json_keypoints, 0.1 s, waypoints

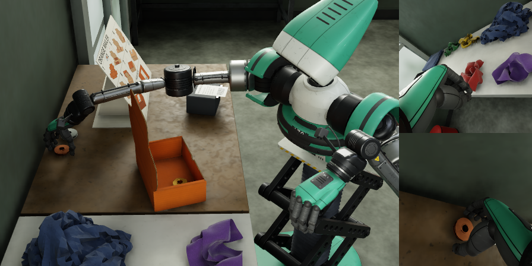R 684 -555 15, 0 1 -100, 46 -89 0, 68, tips 15 5 125, 21 88 126, 4 88 125, -13 89 122, -27 90 109. L 516 301 205, 17 -3 -98, -97 17 -17, 0, tips 15 -44 124, 22 -54 126, 4 -50 125, -12 -51 122, -28 -53 109. Base. Camera 1242 797 1011, -54 -63 -56, -76 65 1
{"right": {"points": [683.8, -555.3, 134.5, 664.1, -515.8, 14.6, 704.6, -593.5, 14.4], "thumb": [15.0, 5.3, 124.6], "index": [21.3, 87.6, 125.7], "middle": [3.9, 88.2, 125.0], "ring": [-12.7, 88.7, 121.9], "little": [-27.0, 90.1, 108.6]}, "left": {"points": [495.3, 305.4, 323.0, 506.0, 303.1, 203.0, 525.4, 299.7, 206.5], "thumb": [14.7, -44.2, 123.7], "index": [21.7, -53.7, 126.0], "middle": [3.7, -50.4, 125.1], "ring": [-12.3, -50.7, 121.6], "little": [-28.0, -53.0, 108.7]}, "base": [0.0, 0.0, 0.000]}

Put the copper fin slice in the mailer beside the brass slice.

{"right": {"points": [685.4, -555.2, 133.9, 669.2, -524.6, 14.2, 700.4, -584.5, 13.7], "thumb": [15.1, 16.2, 124.6], "index": [21.3, 77.5, 125.8], "middle": [3.8, 76.6, 125.6], "ring": [-12.7, 76.6, 121.9], "little": [-27.5, 76.5, 109.3]}, "left": {"points": [496.3, 306.4, 323.4, 506.7, 303.4, 203.5, 526.1, 299.9, 206.9], "thumb": [15.6, -47.3, 123.3], "index": [20.4, -49.8, 125.0], "middle": [3.8, -49.4, 124.5]}, "base": [0.4, -0.3, 0.001]}
